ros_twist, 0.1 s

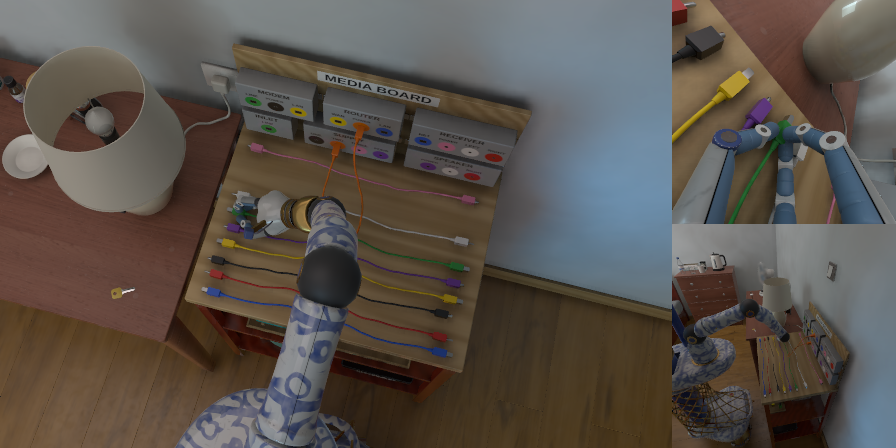R 603 164 798, 17 76 -62, 94 5 33, 8, tips 0 -15 146, 6 4 143, -11 9 146. Base. Camera 92 -105 2248, 33 4 -94, 12 -99 0

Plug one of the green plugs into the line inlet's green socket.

twist: {linear: {x: 0.001, y: -0.001, z: 0.010}, angular: {x: 0.00, y: 0.00, z: 0.00}}
gripper: {position: 0.000}
thumb: {thumb_x: 0.000, thumb_y: 0.018, thumb_z: -0.008}
index: {index_x: -0.030, index_y: -0.014, index_z: -0.016}
middle: {middle_x: 0.028, middle_y: -0.012, middle_z: -0.018}
cmd_vel: {linear: {x: 0.000, y: 0.000}, angular: {z: 0.00}}
